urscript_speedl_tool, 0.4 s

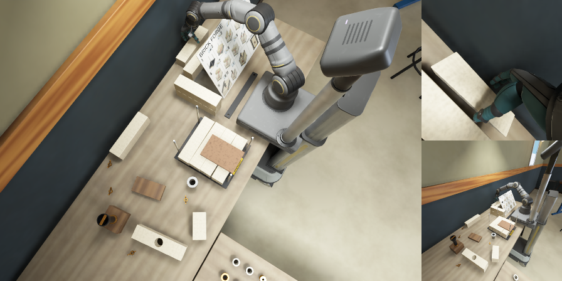R -95 1151 852, 32 94 -14, -80 34 49, 70, tips 12 -2 105, 18 80 105, 3 81 105. Base. Camera 1243, 0 96 27, 100 0 0

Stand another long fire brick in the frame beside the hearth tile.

speedl(in_tool([0.003, 0.024, 0.064, 0.00, 0.00, 0.00]), a=5)
rq_move(34)
set_thumb([0.000, 0.000, 0.000])
set_index([0.000, 0.000, 0.000])
set_middle([0.000, 0.000, 0.000])
set_base([0.000, 0.000, 0.000])
